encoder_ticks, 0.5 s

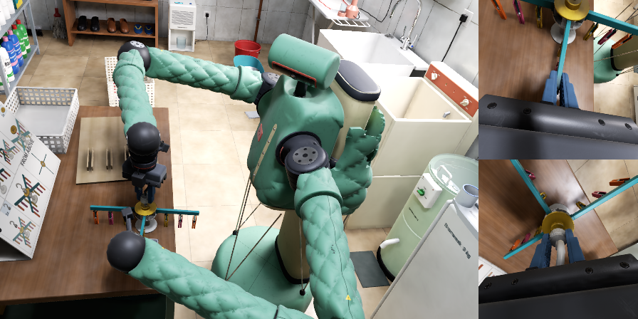R joints 103 4 -87 101 -77 90 -146, 574 267 965, 0 0 -100, -90 44 0, 25. L joints 67 83 -61 117 -53 79 -65, 592 404 914, -8 -65 -76, -99 13 0, 7. Torso joints 487. Base. Camera 560 1080 1770, -23 -75 -62, -97 19 13
3224,2088,1053,3196,1177,3078,389,25,2815,2993,1356,3381,1445,2945,1305,7,487,0,0,2048

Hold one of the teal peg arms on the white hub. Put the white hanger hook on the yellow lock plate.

3218,2089,1048,3199,1169,3073,389,0,2815,2992,1356,3381,1446,2945,1304,0,487,0,0,2048
